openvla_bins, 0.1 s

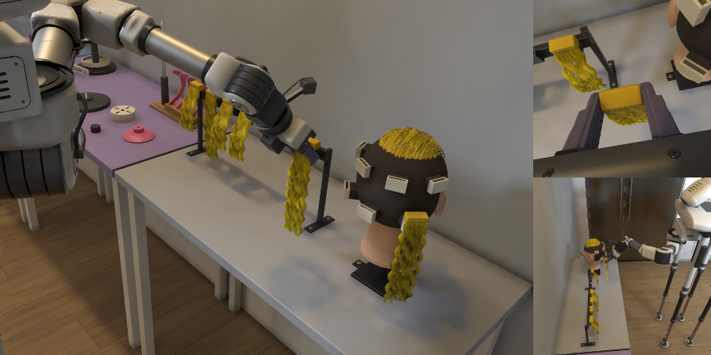R 74 -50 1035, 45 43 78, 67 41 -61, 39. Base. Camera 739, 6 -86 -50

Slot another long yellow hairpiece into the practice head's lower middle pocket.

136 137 114 128 129 127 69 128 128 128
